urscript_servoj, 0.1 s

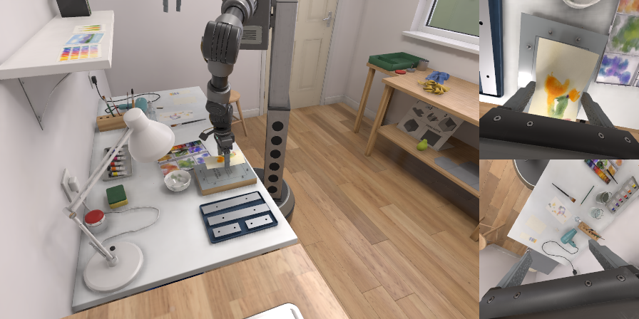R joints 148 14 -126 119 -44 31 -152, 450 -108 567, 15 6 -99, 24 97 10, 110. L joints 30 87 -109 118 -12 -30 -58, 118 508 92, 0 0 -100, 42 -91 0, 88. Torso joints 904. Base. Camera -41 1458 769, 8 -81 -58, -100 -9 0
servoj([2.5799, 0.2395, -2.2066, 2.0794, -0.7657, 0.5382, -2.6462]) # right
rq_move(0) # right
servoj([0.5149, 1.5138, -1.9097, 2.0514, -0.2024, -0.5265, -1.0188]) # left
rq_move(50) # left
set_torso([0.904])
set_base([0.000, 0.000, 0.0000])

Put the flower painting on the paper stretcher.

servoj([2.5794, 0.2393, -2.2076, 2.0785, -0.7659, 0.5380, -2.6474]) # right
servoj([0.5002, 1.5279, -1.9172, 2.0373, -0.1739, -0.5024, -1.0415]) # left
rq_move(51) # left
set_base([0.000, 0.000, 0.0002])
